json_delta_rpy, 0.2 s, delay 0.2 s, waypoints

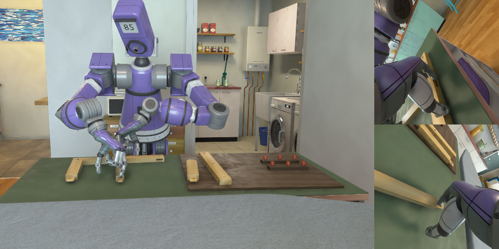R 648 -82 890, 25 -16 -96, 27 96 -9, 39, tips 15 10 124, 13 85 125, 7 43 74, -10 40 66. L 395 -53 883, 40 5 -91, -12 99 0, 47, tips 15 -4 124, 15 -89 125, 6 -44 74, -10 -40 66. Base. Camera 1775 82 1243, -98 8 -17, 8 100 1

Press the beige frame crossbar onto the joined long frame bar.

{"right": {"position": {"x": -16.8, "y": -5.3, "z": -15.7}, "rotation": {"roll": -1.0, "pitch": 1.7, "yaw": 0.3}, "grip": 0.40, "thumb": {"thumb_x": 0.3, "thumb_y": -0.3, "thumb_z": 0.0}, "index": {"index_x": 3.9, "index_y": -2.9, "index_z": 0.7}, "middle": {"middle_x": -0.2, "middle_y": -0.3, "middle_z": -0.7}, "ring": {"ring_x": 0.0, "ring_y": 0.3, "ring_z": 0.2}}, "left": {"position": {"x": 8.9, "y": 5.6, "z": -0.8}, "rotation": {"roll": 0.4, "pitch": -0.4, "yaw": 1.0}, "thumb": {"thumb_x": -0.5, "thumb_y": -0.1, "thumb_z": 0.0}, "index": {"index_x": -0.5, "index_y": -0.1, "index_z": -0.1}, "middle": {"middle_x": -0.2, "middle_y": 0.2, "middle_z": -0.4}, "ring": {"ring_x": 0.0, "ring_y": -0.7, "ring_z": -0.7}}, "base": {"forward": 0.0, "left": -0.2, "turn_left": 0.0}}
